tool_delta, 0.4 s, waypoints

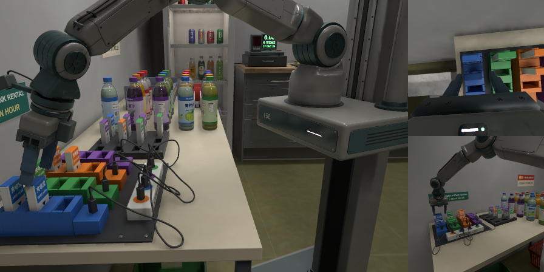R -317 235 534, -35 94 -1, -3 0 100, 64. Base. Camera 357, 0 30 95, 100 0 0

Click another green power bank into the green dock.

R472660472 B500500500
